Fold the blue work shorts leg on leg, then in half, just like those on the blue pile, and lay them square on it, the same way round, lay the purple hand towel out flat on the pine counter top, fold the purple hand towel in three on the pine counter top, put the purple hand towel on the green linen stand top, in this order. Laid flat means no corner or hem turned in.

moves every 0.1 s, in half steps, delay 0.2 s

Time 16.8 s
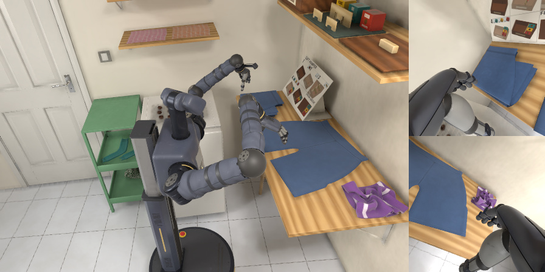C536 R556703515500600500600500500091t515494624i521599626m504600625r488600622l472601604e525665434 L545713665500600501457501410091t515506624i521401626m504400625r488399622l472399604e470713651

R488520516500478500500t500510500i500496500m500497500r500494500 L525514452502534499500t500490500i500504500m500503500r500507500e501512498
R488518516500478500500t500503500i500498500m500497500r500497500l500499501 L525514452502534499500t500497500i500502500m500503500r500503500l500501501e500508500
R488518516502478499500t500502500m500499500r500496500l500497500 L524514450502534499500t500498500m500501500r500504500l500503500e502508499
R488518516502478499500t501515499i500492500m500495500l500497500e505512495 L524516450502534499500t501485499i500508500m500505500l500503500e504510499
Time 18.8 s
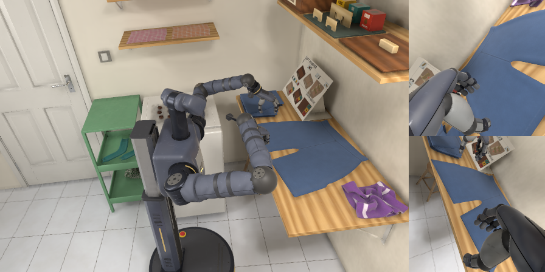C536 R543725533500600500566500575059t515510624i521584626m504584625r488585622l474584611e535684434 L572729612508599509402506518060t515491624i521416626m504416625r488415622l474416611e479711651

R488520516500478500500 L525514452504534499500
R488520516500478500500e506514507 L525516452504534499500
R488520516501478502500 L523516453502534499500e530472490
R488518516501478502500 L523514453502534499500e530468490
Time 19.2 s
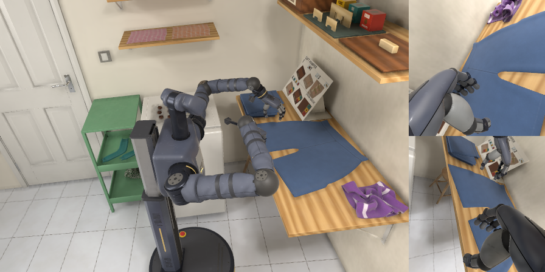C536 R540729536500600500553500585059t515510624i521584626m504584625r488585622l474584611e537688435 L578733602511599509410506543060t515491624i521416626m504416625r488415622l474416611e485706649

R488518516500478500500 L525512452502534499500e534466487
R490520515502478499500 L524516450502534499500e537468484
R490520515502478499500 L525514452502534499500e539468481
R488518516500478500500 L525514452502534499500e540468479
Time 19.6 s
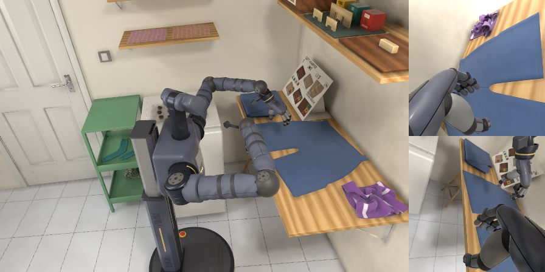C536 R538733540500600500538500592059t515510624i521584626m504584625r488585622l474584611e539692437 L583736591512599508424505565060t515491624i521416626m504416625r488415622l474416611e492700647

R486518516500478500500 L525516452502534499500e543472476
R488520516500478500500 L523516453502534499500e546472471
R488520516500478500500 L523516453504534499500e548472469
R488518516500478500500 L525514452504534499500e548472464
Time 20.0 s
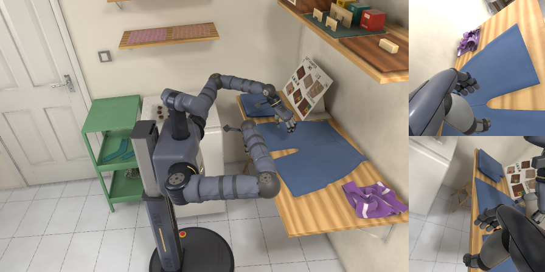C536 R535737543500600500522500597059t515510624i521584626m504584625r488585622l474584611e540697440 L588739581514599506443503582060t515491624i521416626m504416625r488415622l474416611e502693642

R488518516500478500500 L525514452502534499500e552478461
R488520516500478500500 L525514452502534499500e551484459
R488520516500478500500 L525514452502534499500e551488458
R488518516500478500500 L525514452502534499500
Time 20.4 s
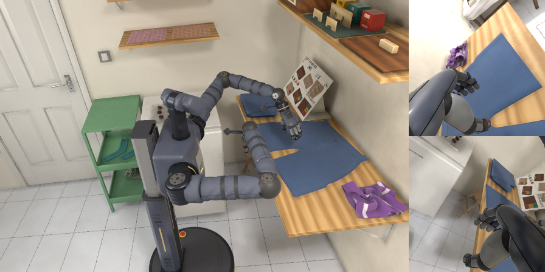C536 R533741547500600500506500600059t515510624i521584626m504584625r488585622l474584611e542701443 L594742570516599504465501594060t515491624i521416626m504416625r488415622l474416611e512687634

R490516515500480500500 L523514455502532499500
R494510510500488500500 L513508472502520499500
R497504503 L504502491
hold
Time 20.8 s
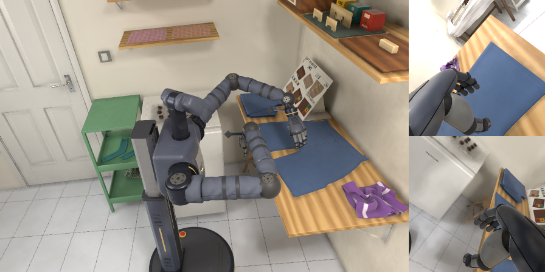C536 R531745550500600500491500600059t515510624i521584626m504584625r488585622l474584611e543705447 L599746561516599502489500599060t515491624i521416626m504416625r488415622l474416611e524687625

L498500501499500498500
R500500500
L500500500
hold
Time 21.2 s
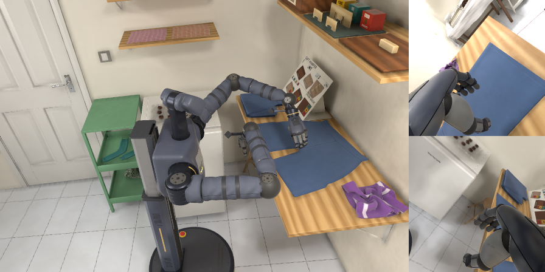C536 R530745550500600500490500600059t515510624i521584626m504584625r488585622l474584611e543706448 L599746560517598502490500599060t515491624i521416626m504416625r488415622l474416611e525687624

R500490500e499492498 L498490501e500490500
R498476501e499478498 L498476501e500474500
R498460501e499462498 L499460498e500460500
R498450499e500452500 L499450498e499454498
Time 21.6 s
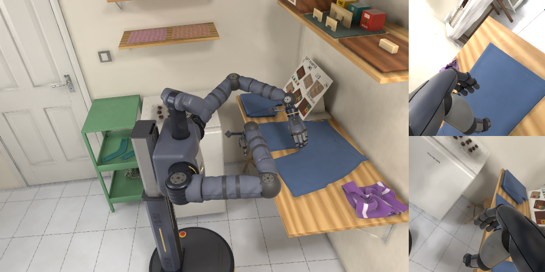C536 R530744550500600500490500600059t515510624i521584626m504584625r488585622l474584611e543705448 L599744560517598502490500599060t515491624i521416626m504416625r488415622l474416611e525686624

R499448498e499454498 L500448500e499456498
R502456499e500460500 L500454500e500460500
R500458500e500460500 L500458500e500460500
R500462500e500460500 L500464500e500460500
